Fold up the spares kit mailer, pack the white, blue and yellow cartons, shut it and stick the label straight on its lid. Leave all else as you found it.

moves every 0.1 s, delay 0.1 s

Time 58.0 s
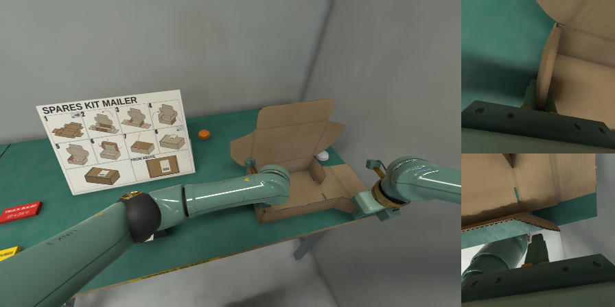C547 R593633317498599513598499522000e634545260 L520640336491592539598500522009e455585293 E500547

R516509533510499507500e499502502
R508501539506499510500e495500513
R497498541500499512500
R485496537493499511500
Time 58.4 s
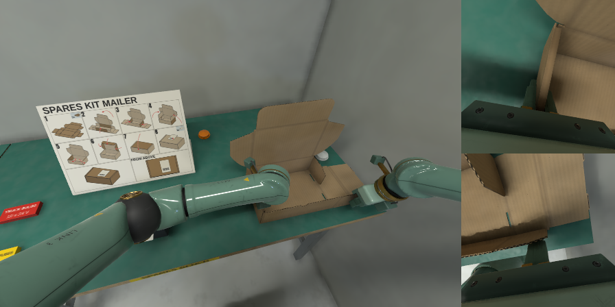C547 R598636330487597522597508523000e633546262 L520640336491592539598500522009e455585293 E500547

R475495530488498507500
R467494520485498500500
R463494510485499493500
R463494498490500488500
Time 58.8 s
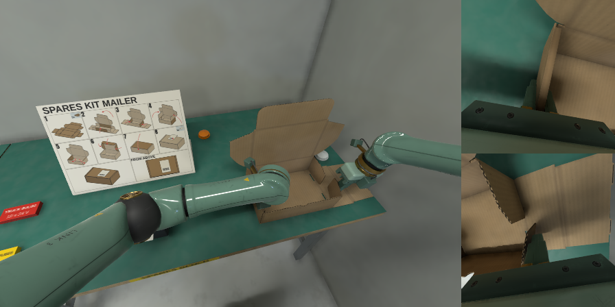C547 R587634341480598504596518523000e625548278 L520640336491592539598500522009e455585293 E500547

R466496487496500486500
R472497477500500489500
R479498473501500493500e498491503
R488499479501500496500e501492500
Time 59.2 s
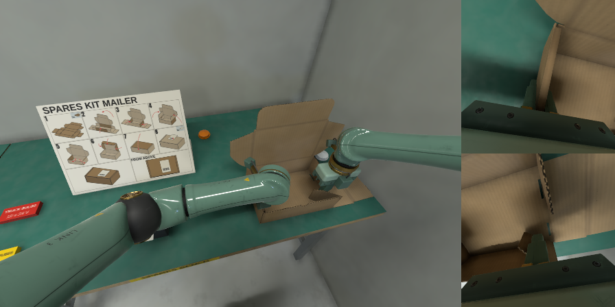C547 R574633335497600499598503522000e617545287 L520640336491592539598500522009e456585293 E500547

R496498491
R505486507500500499500
R514472518
R523463524
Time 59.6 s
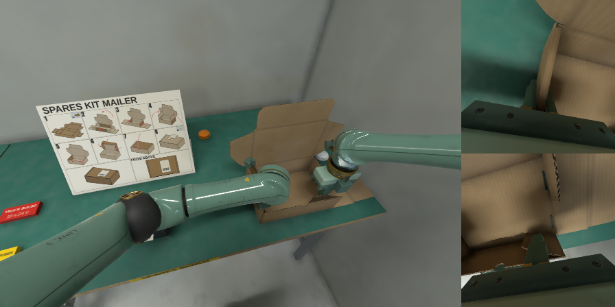C547 R573629333500600500598500522000e618542287 L520640336491592539598500522009e455585293 E500547

R528463522
R519476514
R508491505
hold
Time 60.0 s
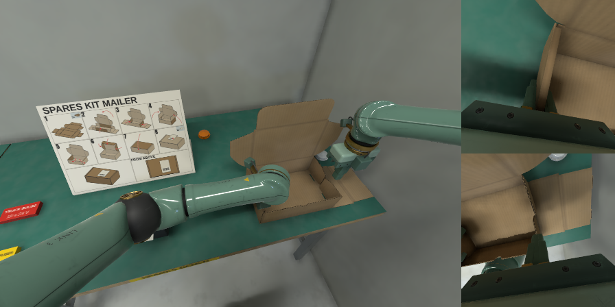C547 R581616340500600500598500522000e620536285 L520640336491592539598500522009e455585293 E500547

hold
hold
hold
hold
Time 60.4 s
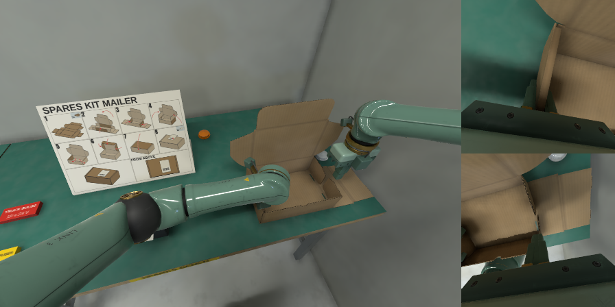C547 R582616340500600500598500522000e620536285 L520640336491592539598500522009e455585293 E500547

R494502497 L500503501
R489503494 L500499502
R486503491 L500498502
R486502490500501500500 L499498501
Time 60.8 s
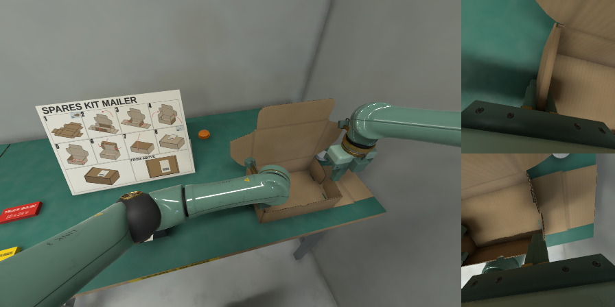C547 R579617338500600500598500522000e619536285 L520640336491591540598500522009e455585292 E500547

R486502490 L495499499
R486502491 L488500498
R488504493 L479500497500501500500
R492505496 L472500496500502500500
